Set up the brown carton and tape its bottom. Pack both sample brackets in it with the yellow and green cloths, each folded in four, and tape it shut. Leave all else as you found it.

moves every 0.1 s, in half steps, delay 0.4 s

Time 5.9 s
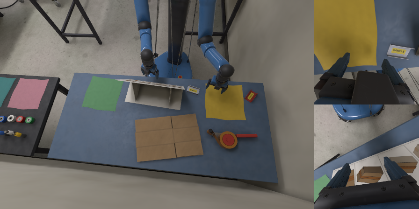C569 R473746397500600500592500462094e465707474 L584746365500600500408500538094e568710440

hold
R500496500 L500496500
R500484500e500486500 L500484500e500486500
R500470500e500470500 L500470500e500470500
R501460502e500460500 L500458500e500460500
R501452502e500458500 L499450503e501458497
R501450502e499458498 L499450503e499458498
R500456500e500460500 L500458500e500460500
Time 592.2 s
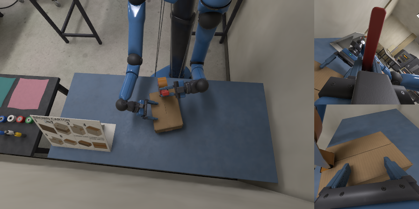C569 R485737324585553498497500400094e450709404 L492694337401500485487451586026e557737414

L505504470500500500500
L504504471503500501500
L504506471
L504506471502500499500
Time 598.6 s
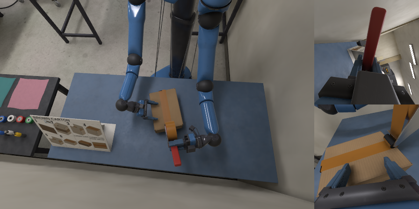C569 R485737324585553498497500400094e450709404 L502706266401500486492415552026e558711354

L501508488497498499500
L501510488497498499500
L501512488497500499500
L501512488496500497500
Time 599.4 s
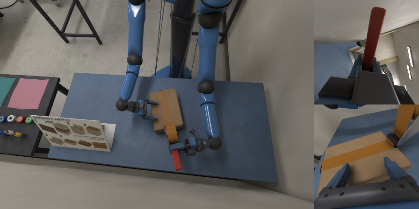C569 R485737324585553498497500400094e450709404 L503708262401499486494413549026e559707350

L500516496
L498518496
L496518497
L497518499
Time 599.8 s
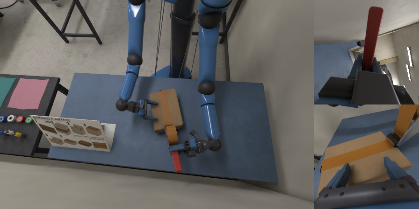C569 R485737324585553498497500400094e450709404 L503710260401499486494412547027e559705348

L499518498
L499518498
L499514498
L497514499
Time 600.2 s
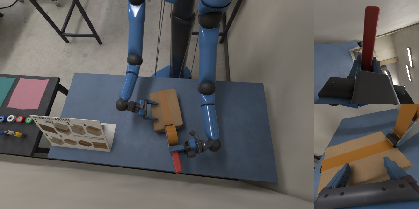C569 R485737324585553498497500400094e450709404 L503712260401499485494412547028e559704348

hold
hold
hold
L500504500
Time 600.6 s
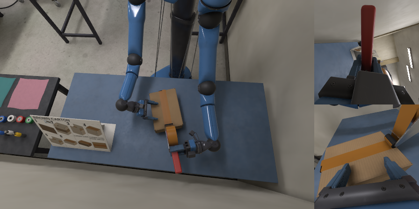C569 R485737324585553498497500400094e450709404 L503715260401500485493412546030e559704348

L500502500
L499500503
L499496503
L499496503
L499494503
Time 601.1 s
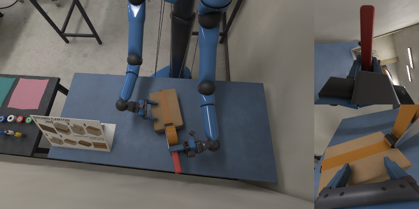C569 R485737324585553498497500400094e450709404 L503715260401500485493412547030e559704348

L499492503
L498492501
L498494501
L497494504
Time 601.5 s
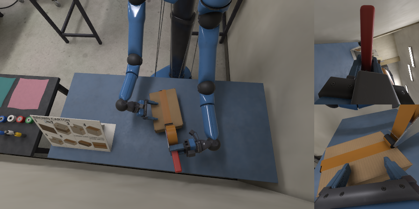C569 R485737324585553498497500400094e450709404 L503714261401500485493413549030e559706349

L497494504495500498500
L499496503
L499496503495500498500
L498494501
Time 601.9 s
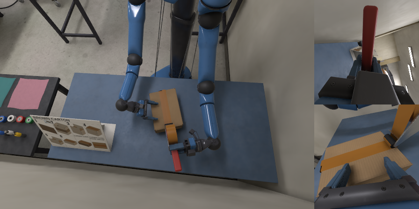C569 R485737324585553498497500400094e450709404 L503712262401500485493413549029e559707350

L498494501496502500500
L499494503
L499494503496500500500
L499494503
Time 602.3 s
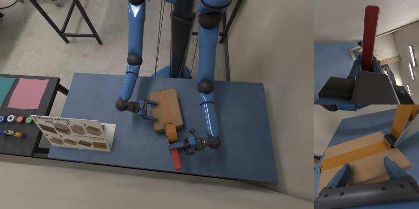C569 R485737324585553498497500400094e450709404 L503710263401500485492414551028e559708352

L499494503
L497494504497500499500
L498496501
L497498499497500499500
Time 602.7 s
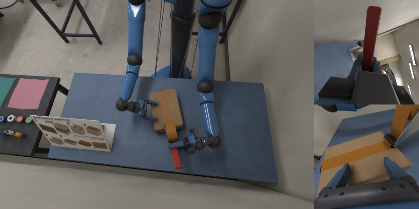C569 R485737324585553498497500400094e450709404 L503709264401500485493415552028e559709352

L499498498
L499500498497500499500
hold
hold
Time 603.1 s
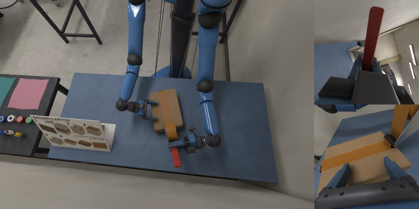C569 R485737324585553498497500400094e450709404 L503707265401500485492415552027e559710353

L500502496
L501502493
L502502490
L501502488
L501504488
L501504488
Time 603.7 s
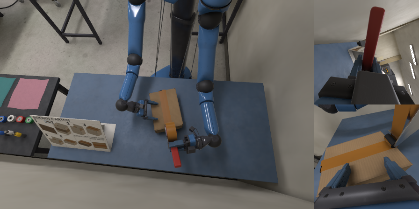C569 R485737324585553498497500400094e450709404 L502707265401500485492415553026e559710353

L501504488
L501506488499500498500
L502508490
L500508491
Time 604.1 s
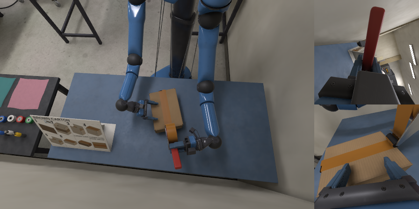C569 R485737324585553498497500400094e450709404 L503707264401500485492415553026e559708351

L500506491503500501500
L500504491
L501506493
L501506493504500500500
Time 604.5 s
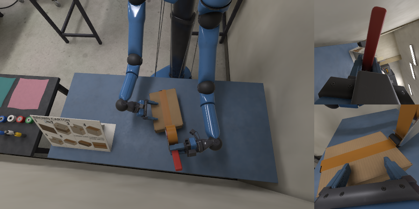C569 R485737324585553498497500400094e450709404 L503708261401500485492416553026e559706349

L501506493
L499508494
L500508496503500501500
L499508498505500502500
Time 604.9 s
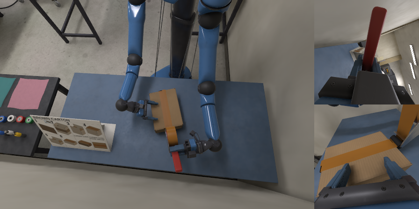C569 R485737324585553498497500400094e450709404 L503710260401500485492415553026e559704348

L499508498
L499510498
L500508500
L500504500503500501500
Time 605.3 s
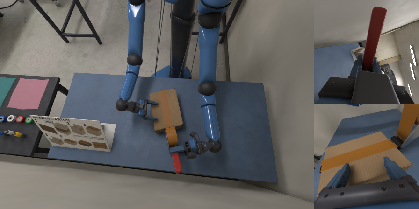C569 R485737324585553498497500400094e450709404 L503711259401500485492415552026e559703347

hold
hold
hold
L498502501
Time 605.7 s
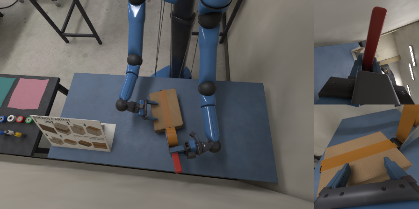C569 R485737324585553498497500400094e450709404 L503713259401500485492414551026e559703346

L497504504
L497506504
L497508504
L497512504
L497514504
L499514503
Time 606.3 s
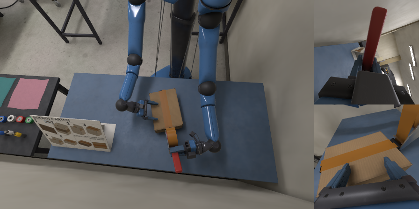C569 R485737324585553498497500400094e450709404 L504714259401500485492414551026e559703347

L498510501
L496508502
hold
hold
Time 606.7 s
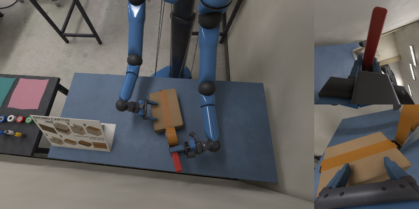C569 R485737324585553498497500400094e450709404 L504716259401500485492415552026e559704347

hold
L499504503
L499508503
L496512502
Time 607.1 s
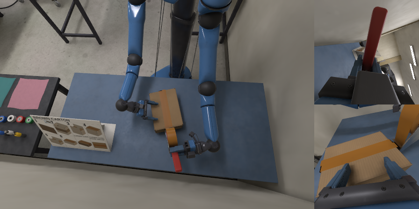C569 R485737324585553498497500400094e450709404 L503717259401500485492415551026e559703347

L496512502
L498512501
L499512503
L499512503
L498514501
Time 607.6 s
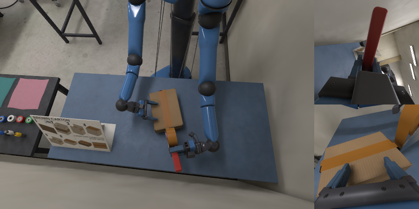C569 R485737324585553498497500400094e450709404 L503718259401500485492415551026e559703347

L496514502
L496512502
L498512501
L499512503
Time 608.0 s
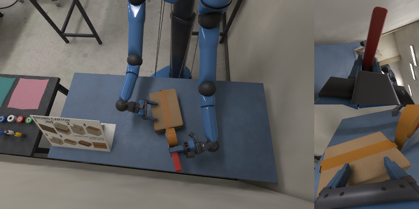C569 R485737324585553498497500400094e450709404 L504721259401500485492415551026e559702346

L499512503
hold
L496504502
hold
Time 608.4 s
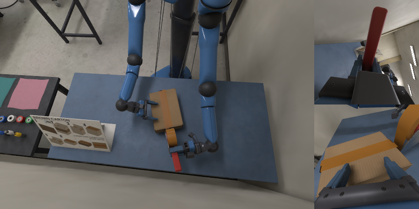C569 R485737324585553498497500400094e450709404 L503723259401500485492415551026e559700345

hold
hold
L498500505503500501500
L497498508500500500500
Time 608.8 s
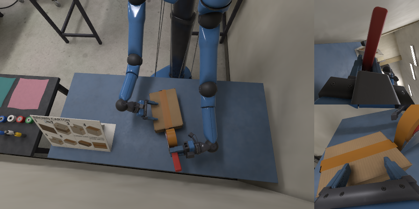C569 R485737324585553498497500400094e450709404 L504724259401500485492415551026e559699344

L496496513495502498500
L495492516492502497500
L495488516490502498500
L496486518491502500500
L496486518491500500500
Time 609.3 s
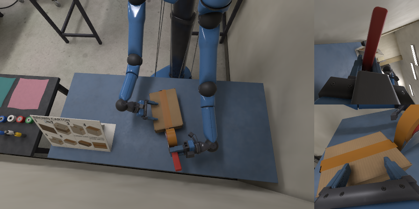C569 R485737324585553498497500400094e450709404 L504724260401500484492416553026e559702346

L496486518490500498500
L496486518490502498500
L496486518491502500500
L496488518491500500500
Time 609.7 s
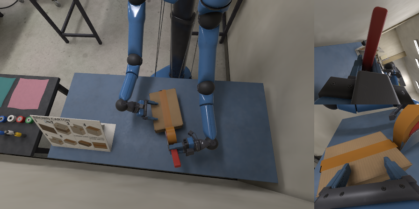C569 R485737324585553498497500400094e450709404 L503721263401500485491422562026e559708351

L494488519490500498500
L494488519490502498500
L496488518493502499500
L496490513495500498500
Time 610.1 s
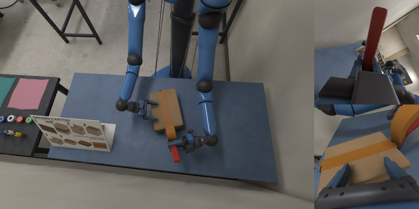C569 R485737324585553498497500400094e450709404 L502718267401500485489429570026e558713356

L496492511497502499500
L497496508501502502500
hold
hold
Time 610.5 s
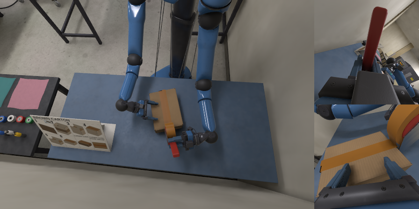C569 R485737324585553498497500400094e450709404 L502716271401500485488437577026e558716360

hold
L497502499
L498502496
L499502494507500501500
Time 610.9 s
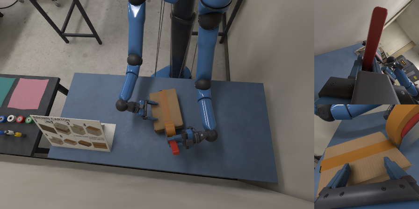C569 R485737324585553498497500400094e450709404 L502714273401500485488440579026e558717361

L499502489507500501500
L501502484507500501500
L502502481505500502500
L504502482505500502500
L504502482507500501500
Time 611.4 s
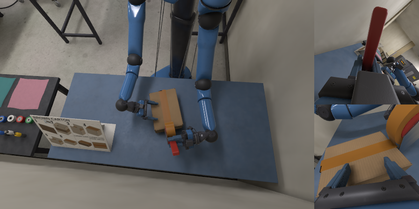C569 R485737324585553498497500400094e450709404 L502715272401500485488439578026e558717361

L506500481507498501500
L508498480
L512496479505498502500
L518494478507496501500
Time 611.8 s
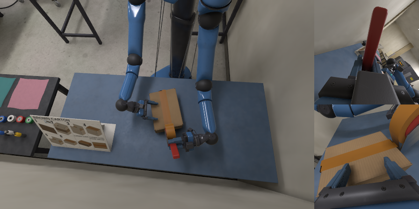C569 R485737324585553498497500400094e450709404 L502715269401500485489436576026e558714357

L524490477507494501500
L529486477508494503500
L530486480508494503500
L533486486507494501500
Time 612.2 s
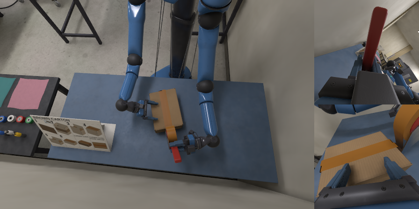C569 R485737324585553498497500400094e450709404 L504715265401500484488433574026e559710353

L538486492505492502500
L544486498505492502500
L550486506504492500500
L553486512503492501500
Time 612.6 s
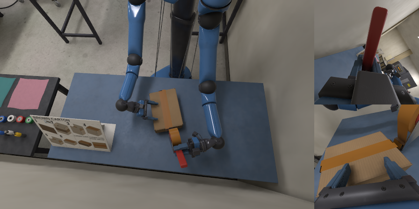C569 R485737324585553498497500400094e450709404 L509713260402500481486430570026e562708351

L554486513504490503500
L554484513504490503500
L554486513503492501500
L553486512503492501500
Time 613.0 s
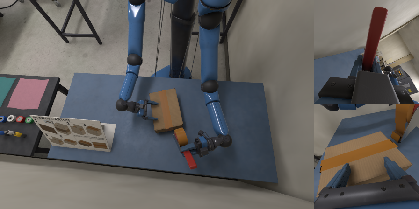C569 R485737324585553498497500400094e450709404 L520709260403501474482428567026e566710354

L547488510503492501500
L538490510503494501500
L528492506501496502500
L517494503501496502500
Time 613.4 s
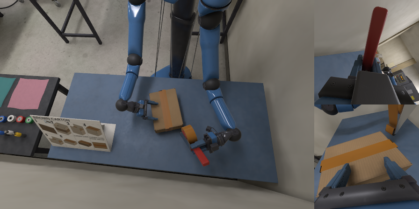C569 R485737324585553498497500400094e450709404 L532706263406500467477427564026e570714359

hold
L501498497
hold
L499500498
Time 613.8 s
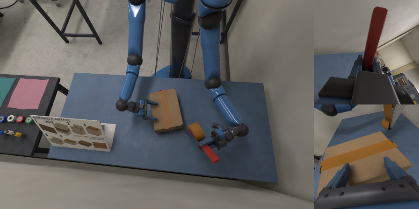C569 R485737324585553498497500400094e450709404 L541704265407500463475426563026e573716362

L499500498503500501500
L502502499505498502500
L507504501509494500500
L513508503513490498500
L518510504517488498500
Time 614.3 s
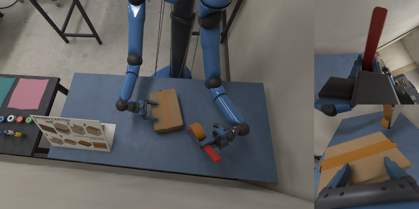C569 R485737324585553498497500400094e450709404 L543704265408500462474426562026e574716363

L525512505521484498500
L530514507525482496500
L531516509525480496500
L530516510525480496500
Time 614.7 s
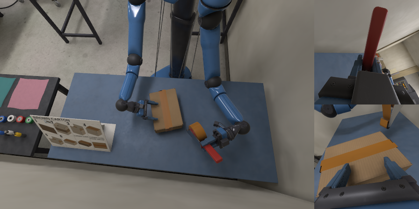C569 R485737324585553498497500400094e450709404 L544705265409503458471423557026e574718365

L529516508525480496500
L530516507525482496500
L531518509525482496500
L533520508525480496500
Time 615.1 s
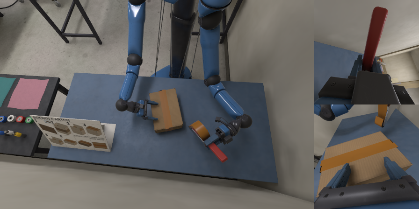C569 R485737324585553498497500400094e450709404 L551708267416514447461416539026e574722370

L535522507525480496500
L535522507525480496500
L534524510525480496500
L534524510525482496500
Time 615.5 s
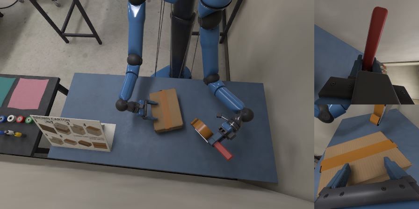C569 R485737324585553498497500400094e450709404 L558712269426528439453413517026e574724374

L536524509525482496500
L536522509525480496500
L536522509525480496500
L536522509525480496500
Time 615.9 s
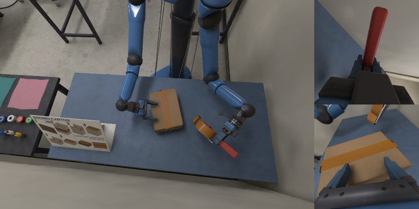C569 R485737324585553498497500400094e450709404 L566717271437543435449414493026e574725376

L534522510525480496500
L535524512525480496500
L535524512525482496500
L534524510525482496500
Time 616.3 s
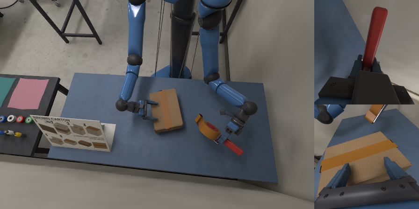C569 R485737324585553498497500400094e450709404 L573722273448555435448419473026e575725376

L534526510525480496500
L535526512525480496500
L535524512525480496500
L535524512523480497500
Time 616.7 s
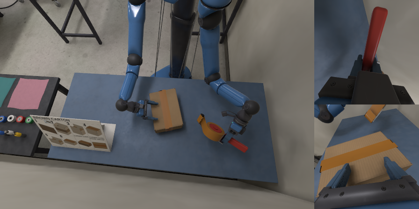C569 R485737324585553498497500400094e450709404 L583728276462571440451430448026e576724375

L533526512523480497500
L535524512525480496500
L535524512525482496500
L533526512523482497500
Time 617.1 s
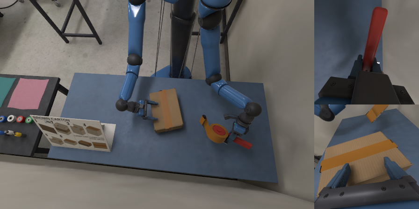C569 R485737324585553498497500400094e450709404 L591734278474583450458444429026e577722372

L533526512523480497500
L533526512525480496500
L535526512525480496500
L533528512523480497500
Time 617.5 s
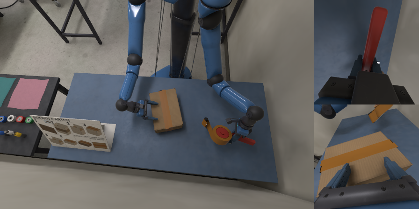C569 R485737324585553498497500400094e450709404 L599740281484591463468460414026e579719369

L530528512521482498500
L527528509519484497500
L521528507517486498500
L517532507513488500500
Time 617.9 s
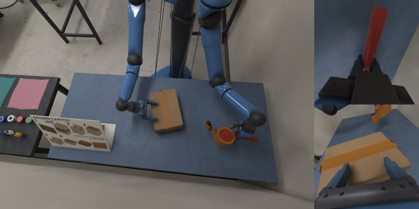C569 R485737324585553498497500400094e450709404 L607746283493598479481478404026e580716364

L513528504509492500500
L509524504508494498500
L505516502504496500500
L502510499503498501500
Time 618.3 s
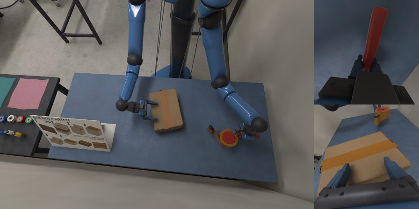C569 R485737324585553498497500400094e450709404 L613753285498600492492492401026e583712360

hold
L499498498
L499498498499500503500
hold
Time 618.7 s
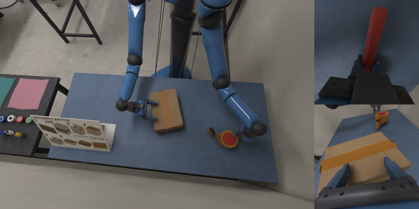C569 R485737324585553498497500400094e450709404 L616760287500600500499500400026e583710359

hold
L499500498498500501500
L499506498
L499510498497498504500
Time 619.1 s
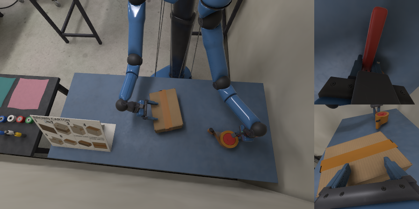C569 R485737324585553498497500400094e450709404 L616760287500600501499501400026e584710359

L499512498
L497512499
L497508499
L498504496498500501500
